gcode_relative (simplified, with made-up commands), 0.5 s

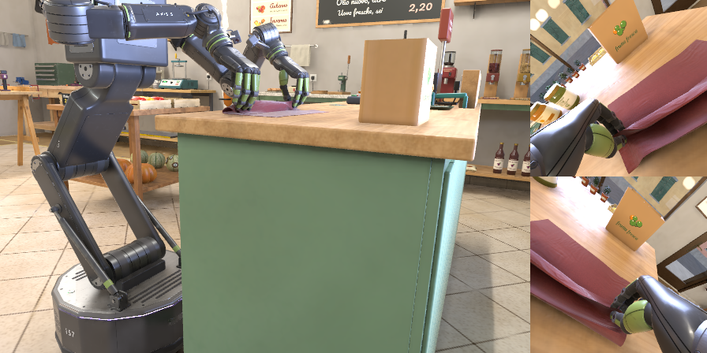R 565 -113 903, 0 1 -100, 100 -5 0, 0, tips 16 40 124, 22 54 125, 4 52 125, -13 47 122, -28 49 110. L 582 125 902, 1 0 -100, -100 5 -1, 0, tips 15 -39 124, 21 -54 126, 4 -53 124, -13 -48 122, -28 -50 110. Camera 1068 -929 948, -46 86 -23, 88 48 2

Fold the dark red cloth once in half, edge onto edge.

T1 G91 G1 X-42.1 Y-1.3 Z77.3 A-0.4 B-1.1 C2.2 S0.0
T2 G91 G1 X-50.9 Y-1.4 Z79.7 A0.0 B-1.0 C2.5 S0.0
